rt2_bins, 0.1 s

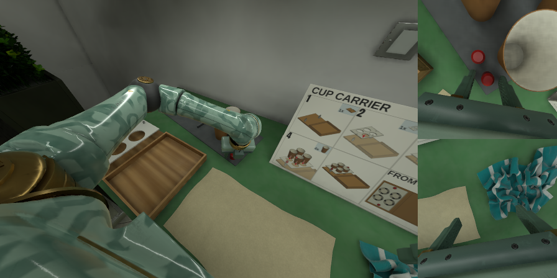R 380 -283 176, 0 0 -100, 0 -100 0, 110. L 519 163 26, 22 16 -96, 57 -82 0, 47. Base. Head 34 46. Camera 170 45 487, 57 39 -72, 56 -83 0

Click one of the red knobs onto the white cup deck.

0 128 128 128 128 128 128 0 128 128 127 128 128 128 146 128 128 128 128 128
